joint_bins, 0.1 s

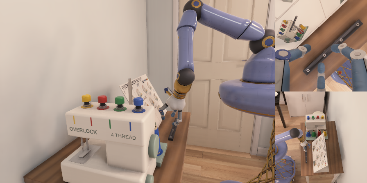R joints 2 56 31 124 -102 48 -83, 453 83 76, 30 -30 -90, -92 -33 -20, 52, tips 0 -34 147, 29 17 147, -29 17 146. Torso joints 593. Base. Camera 326 901 414, 33 -91 -23, -94 -33 -4

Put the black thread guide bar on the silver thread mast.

142 129 129 126 141 113 117 93 128 128 128 128 128 128 128 128 128 128 128 128 128
